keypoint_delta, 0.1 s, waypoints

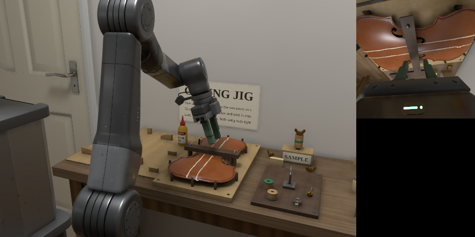R 113 407 1027, 29 95 -14, 47 -1 88, 41. Base. Camera 507, 0 31 95, 100 1 0

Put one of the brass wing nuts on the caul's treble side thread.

R526490497487502498502500500 B500500500
